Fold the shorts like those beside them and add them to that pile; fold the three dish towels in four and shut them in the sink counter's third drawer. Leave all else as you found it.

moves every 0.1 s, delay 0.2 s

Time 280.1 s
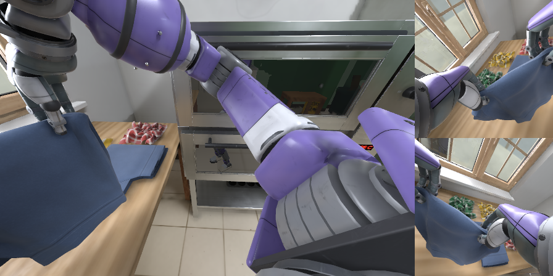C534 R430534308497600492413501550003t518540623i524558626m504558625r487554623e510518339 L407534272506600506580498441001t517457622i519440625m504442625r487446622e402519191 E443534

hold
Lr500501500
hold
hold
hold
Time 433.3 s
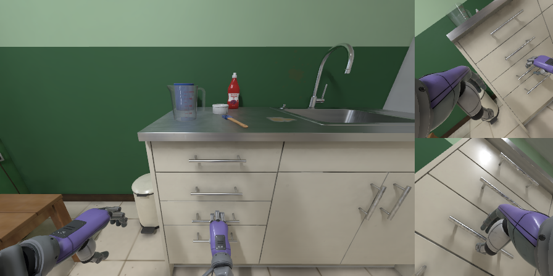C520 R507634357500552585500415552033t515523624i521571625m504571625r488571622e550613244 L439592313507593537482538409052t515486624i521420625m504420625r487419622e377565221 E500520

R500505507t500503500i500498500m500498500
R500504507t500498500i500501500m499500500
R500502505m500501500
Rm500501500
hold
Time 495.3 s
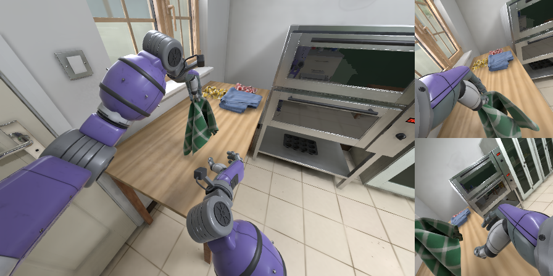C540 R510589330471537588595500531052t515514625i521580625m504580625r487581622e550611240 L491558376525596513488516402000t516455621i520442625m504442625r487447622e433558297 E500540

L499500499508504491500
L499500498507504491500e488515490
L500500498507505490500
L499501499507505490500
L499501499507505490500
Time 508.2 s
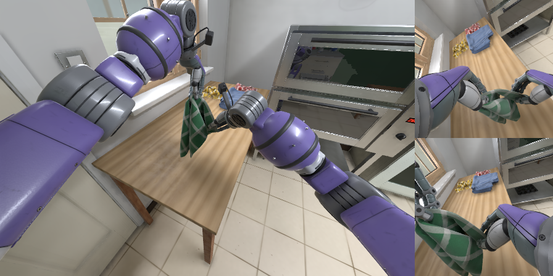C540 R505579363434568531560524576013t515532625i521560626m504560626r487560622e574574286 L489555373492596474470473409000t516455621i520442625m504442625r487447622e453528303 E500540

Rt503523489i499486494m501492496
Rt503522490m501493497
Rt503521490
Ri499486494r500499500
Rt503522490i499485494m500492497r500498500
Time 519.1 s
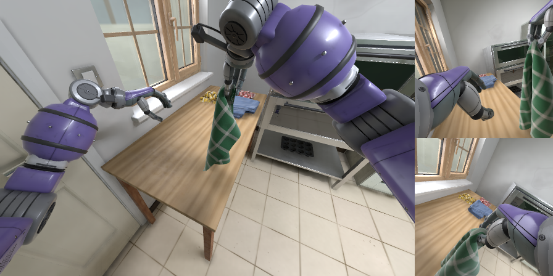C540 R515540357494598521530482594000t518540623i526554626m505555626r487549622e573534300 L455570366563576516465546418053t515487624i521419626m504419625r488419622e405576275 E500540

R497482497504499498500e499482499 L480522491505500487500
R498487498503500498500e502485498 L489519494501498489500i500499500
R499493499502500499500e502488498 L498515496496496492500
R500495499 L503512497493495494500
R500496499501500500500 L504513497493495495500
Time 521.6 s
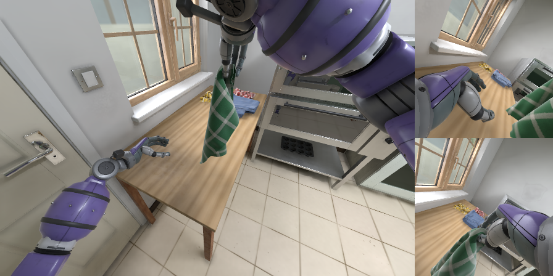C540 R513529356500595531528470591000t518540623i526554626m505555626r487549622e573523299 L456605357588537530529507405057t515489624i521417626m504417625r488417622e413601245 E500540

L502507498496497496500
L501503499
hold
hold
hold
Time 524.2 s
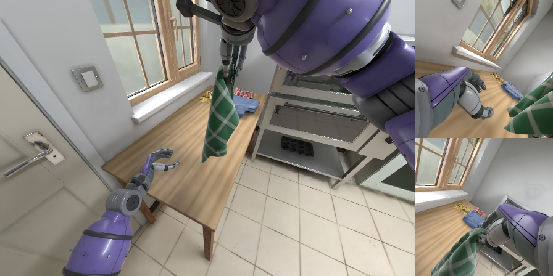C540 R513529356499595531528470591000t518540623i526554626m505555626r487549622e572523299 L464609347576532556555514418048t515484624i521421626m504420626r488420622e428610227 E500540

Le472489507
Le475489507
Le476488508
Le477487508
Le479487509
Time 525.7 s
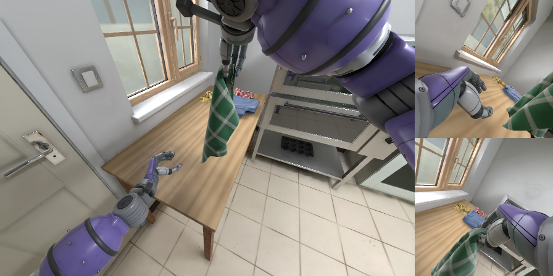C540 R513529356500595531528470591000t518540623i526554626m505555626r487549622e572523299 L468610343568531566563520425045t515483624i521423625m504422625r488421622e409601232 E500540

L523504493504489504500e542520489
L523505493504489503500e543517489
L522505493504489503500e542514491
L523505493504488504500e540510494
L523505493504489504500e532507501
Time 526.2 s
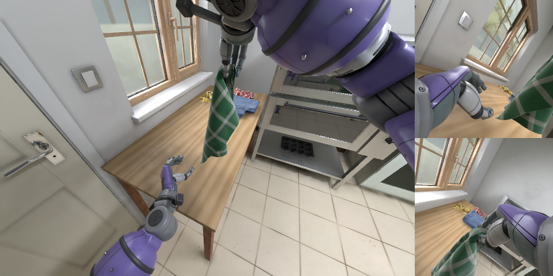C540 R513529355500595531528470591000t518540623i526554626m505555626r487549622e572523299 L481612340549529582577530443046t515484624i521422625m504422625r488421622e430610226 E500540

L523504494504489503500e525504508
L519503495504491503500e519502510
L511501497502495502500e510501506
hold
hold
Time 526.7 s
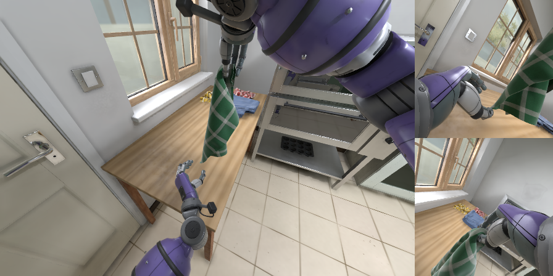C540 R513529356500595531528470591000t518540623i526554626m505555626r487549622e572523299 L489613337535526590582538457046t515484624i521422625m504422625r488421622e443613229 E500540

hold
hold
L503502507
L505504514
L506505518
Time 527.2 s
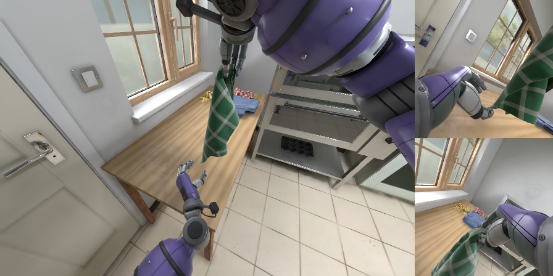C540 R513529355500595531528470591000t518540623i526554626m505555626r487549622e572523299 L489614338535527590582537457046t515484624i521422625m504422625r488421622e443613230 E500540

L506505518
L506505517
L506505517
L506505518
L506504516
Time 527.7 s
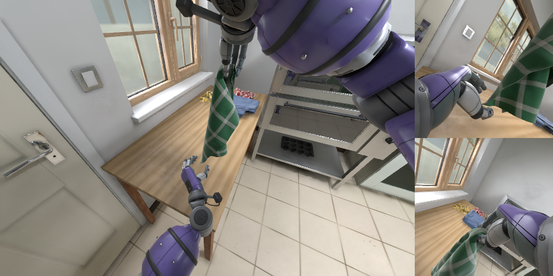C540 R513529355500595531528470591000t518540623i526554626m505555626r487549622e572523299 L493616348535526590582537457046t515484624i521422625m504422625r488421622e448612238 E500540

L503503510
hold
L500500500
hold
hold
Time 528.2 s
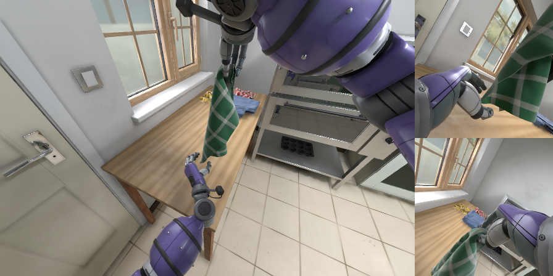C540 R513529355500595531528470591000t518540623i526554626m505555626r487549622e572523299 L494618352535527590582537457046t515484624i521422625m504422625r488421622e450612242 E500540

Lt500497500i500503500m500503500r500503500
Lt500495500i500505500m500505500r500505500
Li500505500m500505500r500505500
Lt500496500i500505500m500505500r500506500
Lt500499500i500501500m500501500
Lt500492498i500504499m500502499
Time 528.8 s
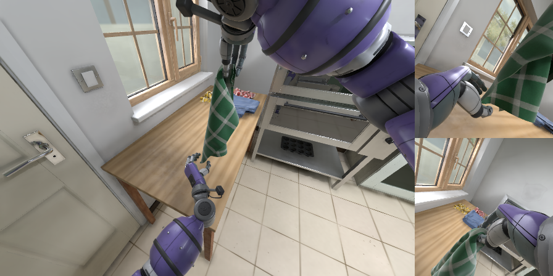C540 R513529355500595531528470591000t518540623i526554626m505555626r487549622e572523299 L494618352535527590582537457035t515479624i521429625m504429625r488428622e450612242 E500540

Lt500499500i500501500m500501500
Lt500496500i500503500m500502500
Lt501491498i500506499m500503499r500505500
Lt500497500i500503500m500504500r500506500
Lt500498501i500503501m500504501r500506500
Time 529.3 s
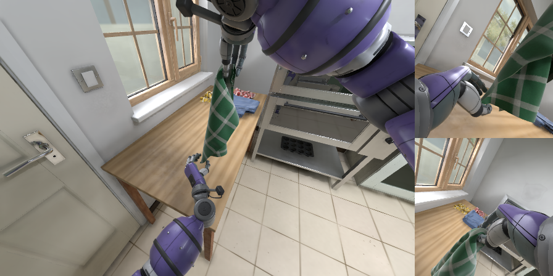C540 R513529355500595531528470591000t518540623i526554626m505555626r487549622e572523299 L494618352535527590582537457026t515473624i521433625m504431625r488431622e450612242 E500540

Li500502501m500503501r500504500
Lt500498500i500504500m500504500
Lt500494499i500504499m500503499
Lt501485495i500509497m500505498r500505500
Lt500499500i500501500m500501500r500502500
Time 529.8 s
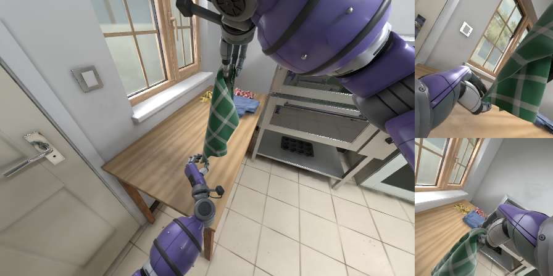C540 R513529355500595531528470591000t518540623i526554626m505555626r487549622e572523299 L494618352535527590582537457015t515467624i521439625m504437625r488438622e450612242 E500540

Lt500494498i500504499m500502499r500504500
Lt501487496i499508498m500504499
Lt503477490i499514495m500507497r500503500
Lt502482492m500507498
Lt503483492i500513495m500505499r500503499
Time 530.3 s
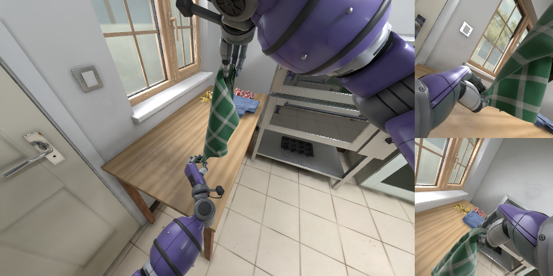C540 R513529355500595531528470591000t518540623i526554626m505555626r487549622e572523299 L494618352535527590582537457000t515456621i521444624m504443623r488442622e450612242 E500540

hold
Lt503483493i499514495m500504499r500503500
Lt502483492i498515494m500505498
Lt502483492r500502500
Lt503482491i498516493m501506498r500502500
Lr500502500
Lt503482491
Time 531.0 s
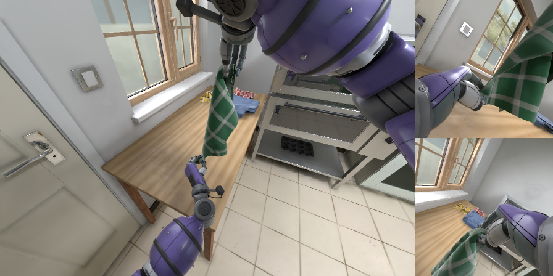C540 R513529355500595531528470591000t518540623i526554626m505555626r487549622e572523299 L494618352535527590582537457000t516454621i521444625m503445623r488447622e450612242 E500540

hold
hold
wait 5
R503502499500499500500 L496495500499504502500
R506504499500498500500 L493490499498507505500
R507505499499498500500 L491488499498509507500
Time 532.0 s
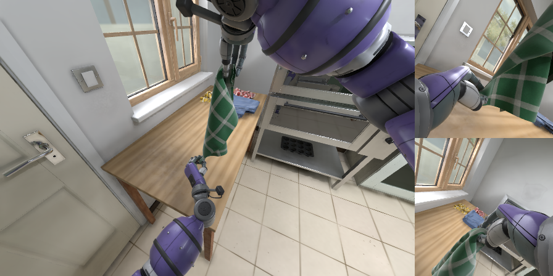C540 R513529355499595531527470591000t518540623i526554626m505555626r487549622e573523299 L494617352536528589581538455000t514454621i519444625m504446623r488449622e449612241 E500540

R507506499499498500500 L492488499497509507500e470496503
R507505498 L492487500497509506500e468494506
R508505499500498499500 L491486500497510506500
R507505499499498499500 L492488499498510506500
R508505498499498500500 L492487499498509507500
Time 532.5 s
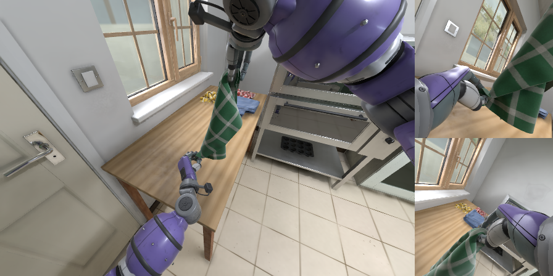C540 R518532355499595530523471593000t518540623i526554626m505555626r487549622e578525297 L489610351548538579566545439000t514454621i519444625m504446623r488449622e435610242 E500540

R507505498499498500500 L492487500497509507500
R508505499 L492487500497509507500i501517494
R507505499500498500500 L492488499497509506500
R507505499499498500500 L492488499497509506500t504481491r500501500
R507505499499498499500 L492487500498509506500i500517493m500506498
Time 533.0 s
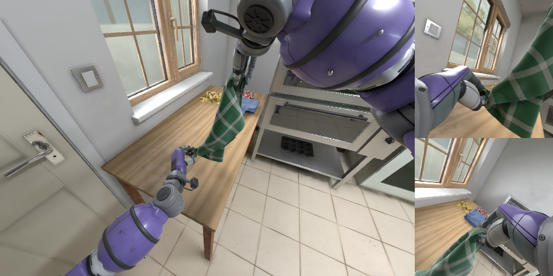C540 R521535354498596529521472594000t518540623i526554626m505555626r487549622e583528295 L486605351554547570551548428000t515455621i520445625m504446624r488449622e419604247 E500540

R507505498499498499500 L492487500498510507500
R507505498500498500500 L492487499497510507500t503480490m500507497r500501500
R508505499500498500500 L492488499497509506500
R508505499499498500500 L492488500497509506500i500517492
R508505499499498499500 L492487501497510507500
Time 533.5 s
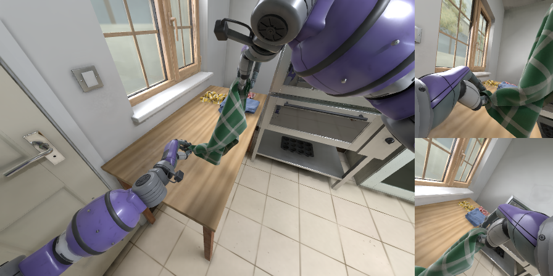C540 R525537353498596528517472595000t518540623i526554626m505555626r487549622e587530293 L482598350559557558532549419000t515455621i520445625m503446624r488450622e405592253 E500540

R507505499 L493487500497510507500
R507505499499498500500 L492487500497509507500t502480490
R507505498499498500500e510501494 L492487499497509506500i496516493
R507505498499498500500 L493487499497509506500
R507505498500498500500 L493488499497509507500t502480490
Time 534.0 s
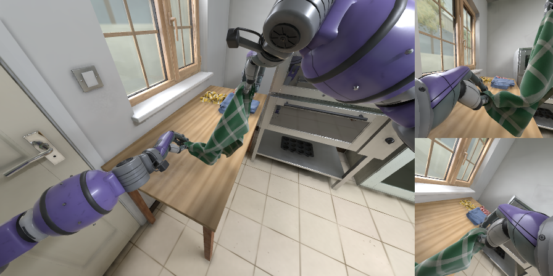C540 R529540352498596527513474596000t518540623i526554626m505555626r487549622e591532291 L478592349560567544512548413000t517454621i524446625m503448624r488450622e393576259 E500540

R507504499500498500500 L492487500497510507500r500501500
R508505499499498499500 L492488500497510507500
R507505499499498499500 L493487500497509506500i496517492
R507505498499498500500 L493487500497509506500e492465507
R507505498500498500500 L493488500497509506500
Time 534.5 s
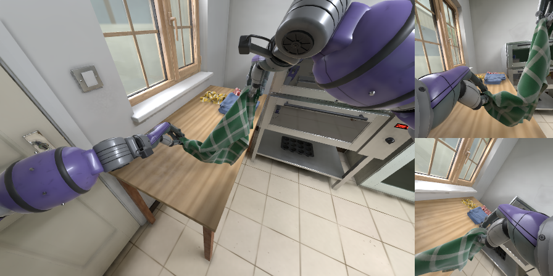C540 R533542351498597525510475596000t518540623i526554626m505555626r487549622e595533288 L474586348558576531491543410000t516454621i522445625m503448624r488451622e386560263 E500540

R505503499 L495492500
L498498500499502502500
hold
L500500500
hold
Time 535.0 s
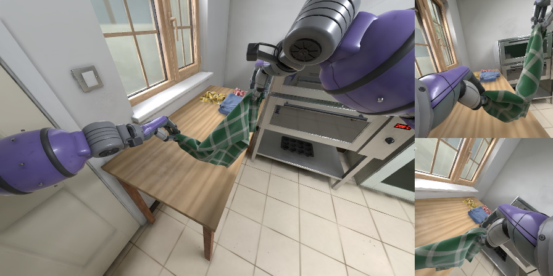C540 R535544351497597525508475596000t518540623i526554626m505555626r487549622e597534286 L472583348555580524481540410000t514454621i517445625m503448624r488451622e384551265 E500540

hold
hold
hold
R503505498499499500500 L500488498500498503500
R506510496498499499500i494484493 L500475496500497506500
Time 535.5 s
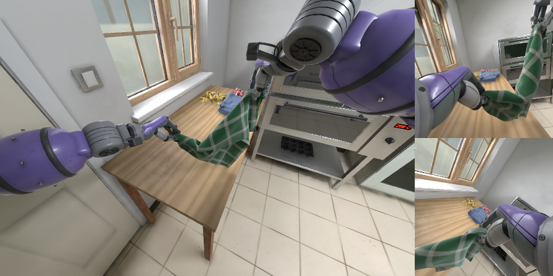C540 R535544351497597525508475596000t518540623i526554626m505555626r487549622e597534286 L472583348555580524481540410000t514454621i517445625m503448624r488451622e384551265 E500540

R508512494498498499500t500520492i494487495m500493497r500502500 L499468496500497508500
R508511494498498499500t498507498i496495498m500498499r500506500 L499470496500497509500
R508511494498498499500t498497501i498501500m500502500r500507500 L499470496500496508500
R508512494498498499500t499496501i500502500m500503500r500507500 L500470496500496508500
R508512494498498499500t499495501i500503500m500504500r500505500 L500470495500497508500
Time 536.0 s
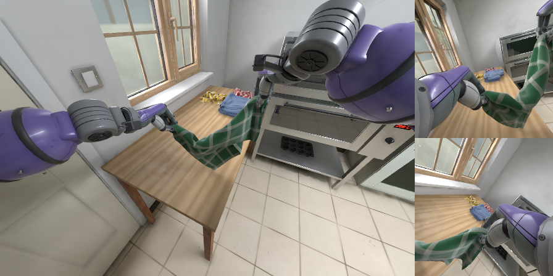C540 R538550348498598522505478597000t516540624i521555626m504555626r487553622e601537282 L471568346543586527481538409000t514454621i517445625m503448623r488451622e384544267 E500540

R508512495498499499500m500502500 L500470496500497509500
R507511495498499499500t500498500m500502500r500502500 L499470496500497509500e505481510
R508512495497498499500t500499500i500502500r500502500 L500470496501497508500e506480510
R508512494497498499500t500499500 L499470496501496508500
R507510494498499499500t500498500m500501500r500502500 L500471496500496508500
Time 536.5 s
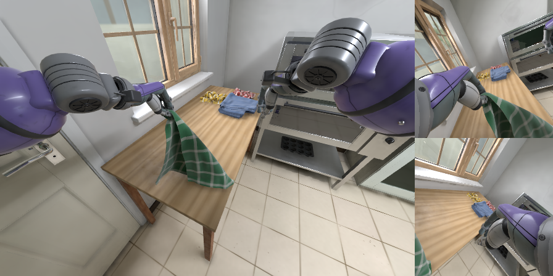C540 R543556345499598518501482598009t515535625i521558626m504559625r487559622e605539278 L470552344528591530481536409000t514454621i517445625m503448623r488451622e387535272 E500540

R506507495499499499500t500497500i500503500m500503500r500503500 L501476496
R504503497t500498500i500501500m500502500r500501500 L502484497501499502500
R503500497t500496500i500504500m500504500r500504500 L502487497501500501500
R503499497t500498500i500502500m500502500r500501500 L503487497501500501500t504480490
R503500497t500495500i500505500m500505500r500505500 L503487497
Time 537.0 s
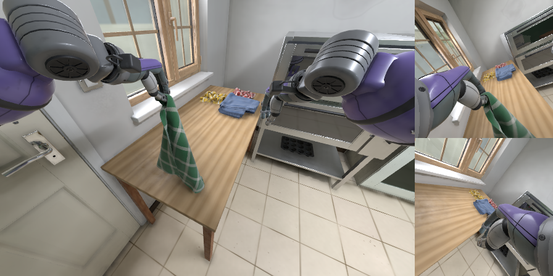C540 R545559343500599516499484599015t515532625i521561626m504562625r487562622e608540275 L470541342519593532482535408000t514454621i517445625m503448623r488451622e390529276 E500540

R503500497t500499500i500501500m500501500r500501500 L504486497501500501500
R503500497t500495500i500505500m500505500r500505500 L503486497
R503500497t501499500i500501500m500501500r500501500 L503486497501499501500
R503500497t501494500i500506500m500505500r500506500 L503487497
R503500497t500499500i500501500m500501500r500501500 L504487497501500500500
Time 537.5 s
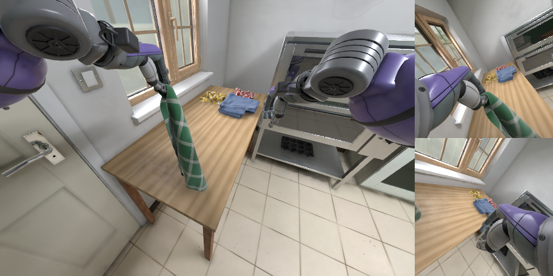C540 R547559341500599516500484599026t515527625i521567626m504567625r487567622e609540273 L472534341517593534482537409000t514454621i517445625m503448623r488451622e392526278 E500540

R503500497t500494500i500506500m500506500r500506500 L503487497501500500500
R502500497t500499500i500501500m500501500r500501500 L503487497501500501500e503490501
R502500497t500494500i500506500m500506500r500506500 L503486497501500501500
R503500497t500499500i500501500m500501500r500501500 L503486497501499501500
R503501497t500494500i500506500m500506500r500506500 L503488497501499501500
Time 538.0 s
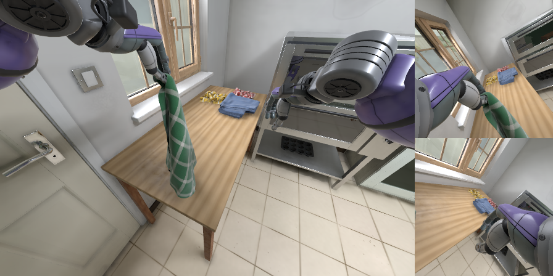C540 R548559340500599516500484599035t515522625i521572626m504572625r487572622e611540271 L473527339517592536482538409000t514454621i517445625m503448623r488451622e394522279 E500540

R503500498 L503487497
L501493498501500500500
L500497499
hold
hold
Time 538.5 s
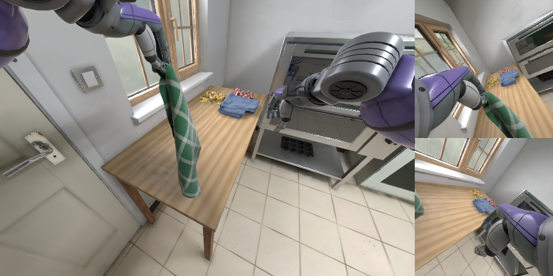C540 R549559339500599516499484599046t515516625i521578626m504578625r487578622e612540270 L474523338516592537482540410000t514454621i517445625m503448623r488451622e395519280 E500540

hold
hold
hold
hold
hold
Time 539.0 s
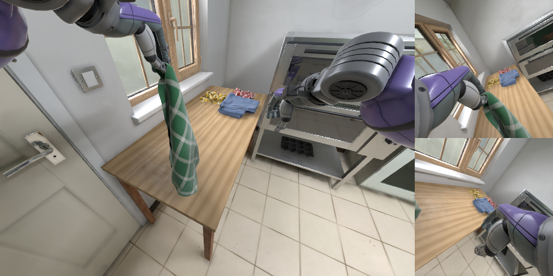C540 R550559339500599516500484599047t515516625i521578626m504578625r487578622e612540270 L474523338516592537482540410000t514454621i517445625m503448623r488451622e395519280 E500540

hold
hold
hold
hold
hold
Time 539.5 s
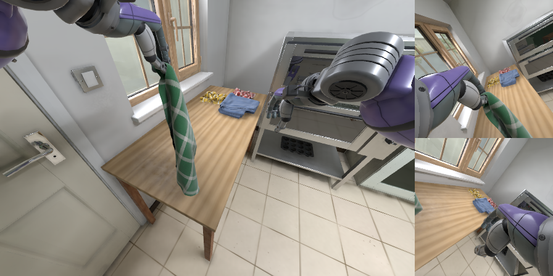C540 R549559339500599516500484599047t515516625i521578626m504578625r487578622e612540270 L474523338516592537482540410000t514454621i517445625m503448623r488451622e395519280 E500540

hold
hold
hold
hold
hold
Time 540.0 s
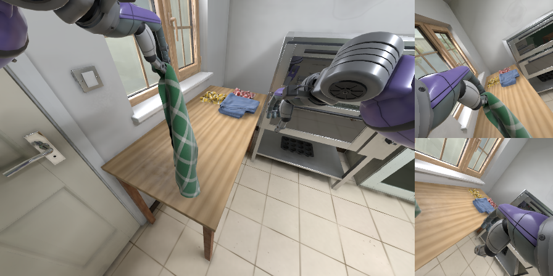C540 R549559339500599516500484599047t515516625i521578626m504578625r487578622e612540270 L474523338516592537482540410000t514454621i517445625m503448623r488451622e395519280 E500540

hold
hold
hold
hold
hold
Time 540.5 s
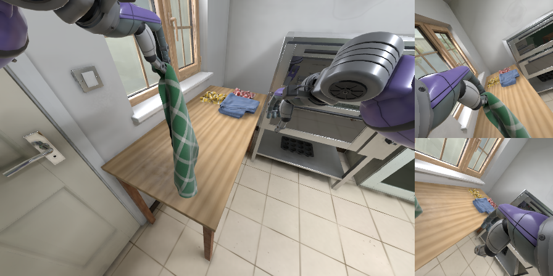C540 R550559339500599516500484599047t515516625i521578626m504578625r487578622e612540270 L474523338516592537482540410000t514454621i517445625m503448623r488451622e395519280 E500540

hold
hold
hold
hold
hold
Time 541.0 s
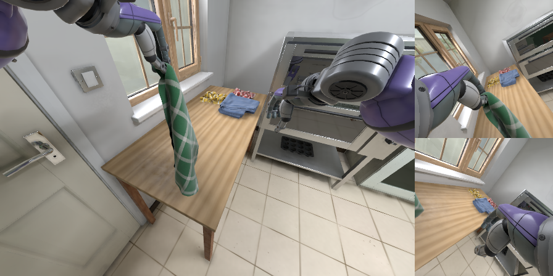C540 R550559339500599516500484599047t515516625i521578626m504578625r487578622e612540270 L474523338516592537482540410000t514454621i517445625m503448623r488451622e395519280 E500540

hold
hold
hold
hold
hold
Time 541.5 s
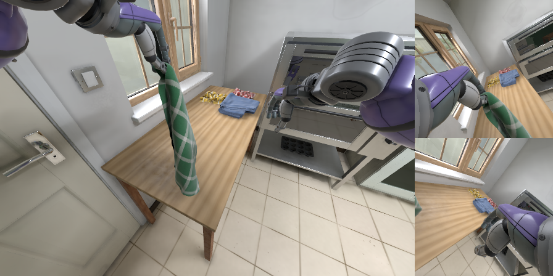C540 R550559339500599516500484599047t515516625i521578626m504578625r487578622e612540270 L474523338516592537482540410000t514454621i517445625m503448623r488451622e395519280 E500540

hold
hold
hold
hold
hold
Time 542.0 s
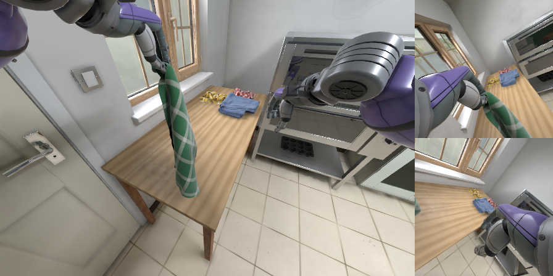C540 R550559339500599516500484599047t515516625i521578626m504578625r487578622e612540270 L474523338516592537482540410000t514454621i517445625m503448623r488451622e395519280 E500540

hold
hold
hold
hold
hold
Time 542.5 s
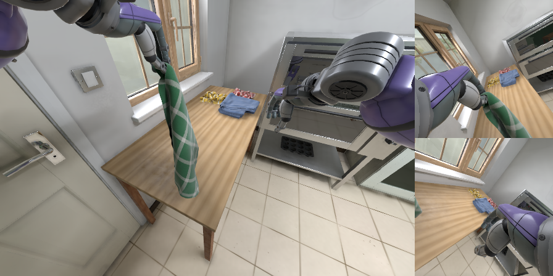C540 R550559339500599516500484599047t515516625i521578626m504578625r487578622e612540270 L474523338516592537482540410000t514454621i517445625m503448623r488451622e395519280 E500540

hold
hold
hold
hold
hold
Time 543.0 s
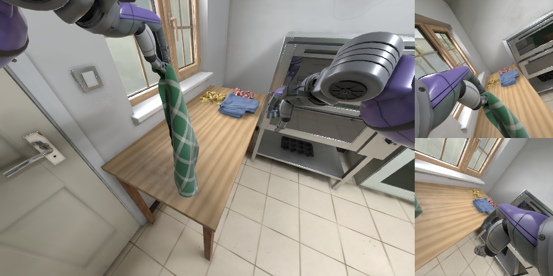C540 R550559339500599516500484599047t515516625i521578626m504578625r487578622e612540270 L474523338516592537482540410000t514454621i517445625m503448623r488451622e395519280 E500540

hold
hold
hold
hold
hold
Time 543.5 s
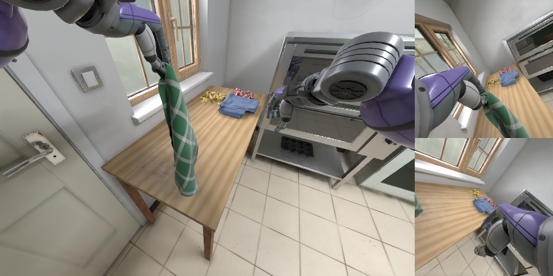C540 R550559339500599516500484599047t515516625i521578626m504578625r487578622e612540270 L474523338516592537482540410000t514454621i517445625m503448623r488451622e395519280 E500540

hold
hold
hold
hold
hold
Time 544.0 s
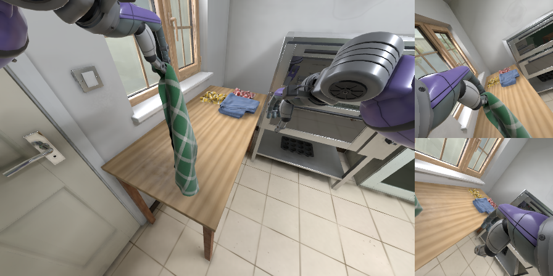C540 R550559339500599516500484599047t515516625i521578626m504578625r487578622e612540270 L474523338516592537482540410000t514454621i517445625m503448623r488451622e395519280 E500540

hold
hold
hold
hold
hold
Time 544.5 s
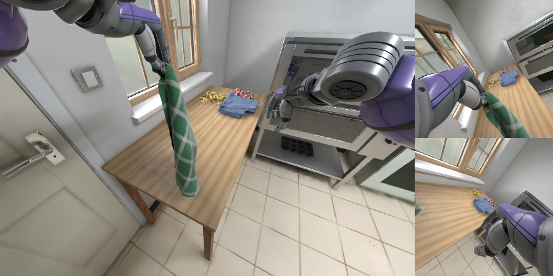C540 R550559339500599516500484599047t515516625i521578626m504578625r487578622e612540270 L474523338516592537482540410000t514454621i517445625m503448623r488451622e395519280 E500540

hold
hold
hold
hold
hold
